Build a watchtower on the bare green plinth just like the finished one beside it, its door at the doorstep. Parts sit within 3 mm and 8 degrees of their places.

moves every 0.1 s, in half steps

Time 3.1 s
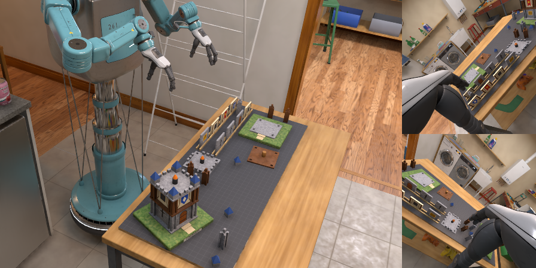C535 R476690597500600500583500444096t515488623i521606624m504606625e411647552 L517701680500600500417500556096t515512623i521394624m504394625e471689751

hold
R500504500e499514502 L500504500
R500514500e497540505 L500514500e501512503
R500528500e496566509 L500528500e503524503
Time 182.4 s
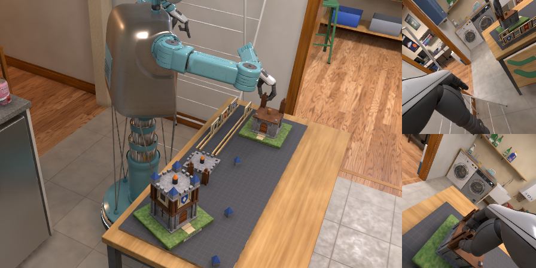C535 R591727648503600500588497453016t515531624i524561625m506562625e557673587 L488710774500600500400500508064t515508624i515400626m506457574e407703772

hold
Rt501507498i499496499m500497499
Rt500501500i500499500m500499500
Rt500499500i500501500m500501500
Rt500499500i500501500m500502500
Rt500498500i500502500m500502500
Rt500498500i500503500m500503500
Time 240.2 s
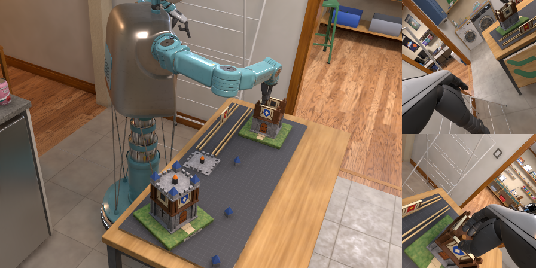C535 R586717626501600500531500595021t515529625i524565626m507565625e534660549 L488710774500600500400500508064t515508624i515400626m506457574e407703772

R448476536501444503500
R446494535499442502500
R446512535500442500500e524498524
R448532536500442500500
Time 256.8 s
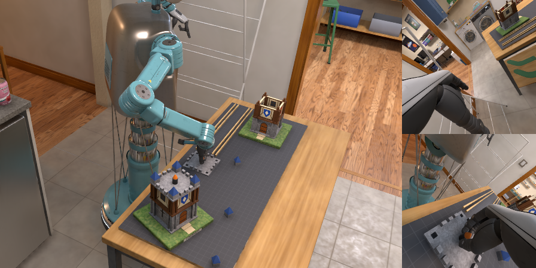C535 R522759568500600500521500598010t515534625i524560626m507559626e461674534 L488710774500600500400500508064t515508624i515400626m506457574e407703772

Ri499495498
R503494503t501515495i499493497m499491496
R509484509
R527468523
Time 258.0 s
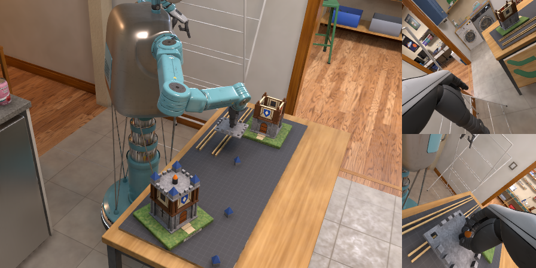C535 R553729595500600500521500598008t516536624i525560625m506557625e492669530 L488710774500600500400500508064t515508624i515400626m506457574e407703772

R576430568
R576432568
R576434568
R579446572
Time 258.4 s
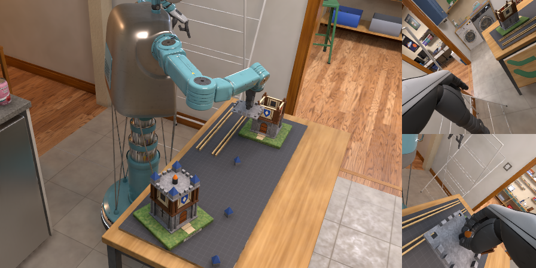C535 R570715610500600501521500598008t516536624i525560625m506557625e513665535 L488710774500600500400500507064t515508624i515400626m506457574e407703772

R582464575
R588484580e601474567
R590498581
R582506571
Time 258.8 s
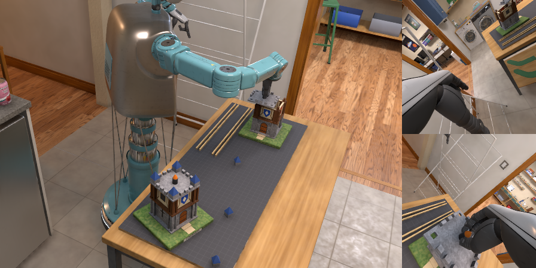C535 R588712626500600501521500598008t516536624i525560625m506557625e535660549 L488710774500600500400500507064t515508624i515400626m506457574e407703772

R564512556
R540510534
R519506516
R506502505
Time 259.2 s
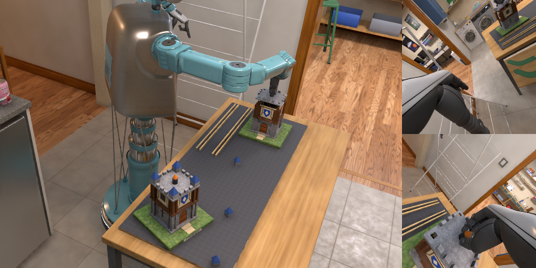C535 R596713633500600501521499598008t516536624i525560625m506557625e543660558 L488710774500600500400500508064t515508624i515400626m506457574e407703772

R502502501i497488496m500492496
hold
hold
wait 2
R501500498499502497500
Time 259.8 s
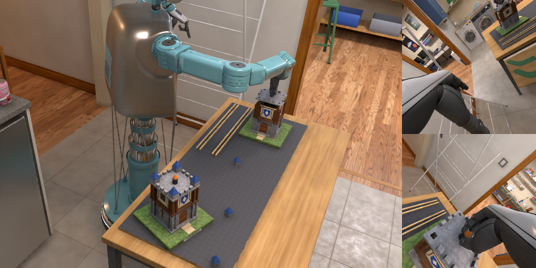C535 R596713633500600501521499598008t516536624i525560625m507557625e543660558 L488710774500600500400500508064t515508624i515400626m506457574e407703772

R502500496501506494500
R500502496503508493500
R500502496503510493500
R500502496503508495500
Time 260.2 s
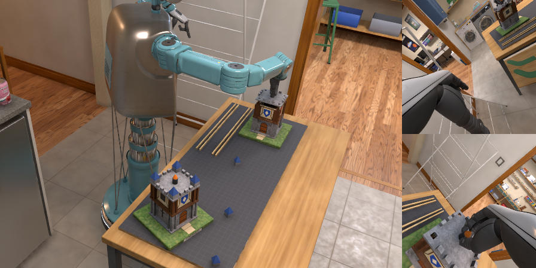C535 R596714632505600502526497596008t516536624i525560625m507557625e541660556 L488710773500600500400500508064t515508624i515400626m506457574e407703772

hold
R500504500
R500508500
R500510500
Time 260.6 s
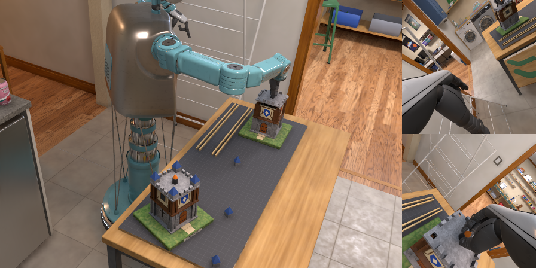C535 R596715632506600502528496596008t516536624i525560625m507557625e541661555 L488710774500600500400500508064t515508624i515400626m506457574e407703772

R500510500
R500510500
R500510500
R500510500
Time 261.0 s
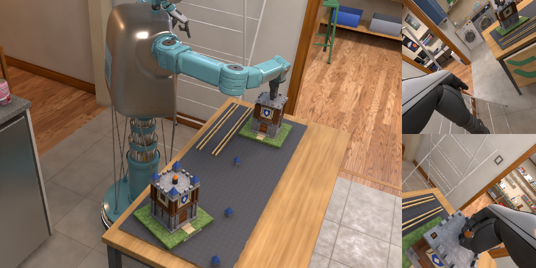C535 R596717632506600502528496596008t516536624i525560625m507557625e541661555 L488710774500600500400500508064t515508624i515400626m506457574e407703772

R500510500
R500510500
R500510500
R500508500i497487495e500498500
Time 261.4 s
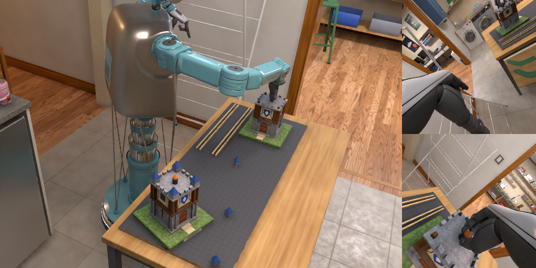C535 R597719632506600502528496596008t516536624i525560625m507557625e541662556 L488710774500600500400500508064t515508624i515400626m506457574e407703772

R500504500e500496500
Re500498500
hold
hold
R500500500
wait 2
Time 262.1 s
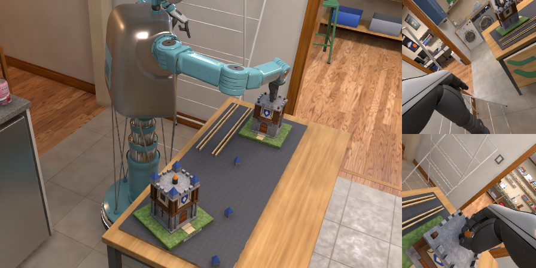C535 R597719632506600502528496596008t516535624i525560625m507557625e541662556 L488710774500600500400500508064t515508624i515400626m506457574e407703772

hold
Rt501511496i498492497m500495498
Rt500502500i500499500m500499500
Rt500499500i500501500m500501500
Rt500499500i500502500m500502500
Rt500499500i500502500m500502500
Rt500498500i500502500m500503500
Rt500492500i500507500m500509500
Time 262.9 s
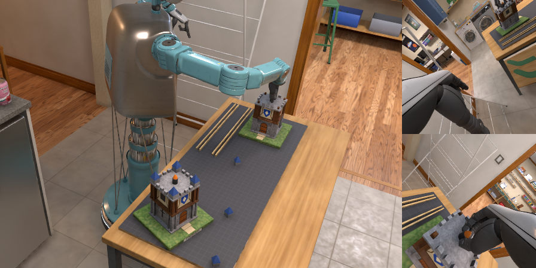C535 R597719632506600502528496596014t516533625i525563626m507559625e541662556 L488710774500600500400500508064t515508624i515400626m506457574e407703772

Rt500489500i499511500m500514500
Ri499508500m500511500
Ri499503500m500505500
hold
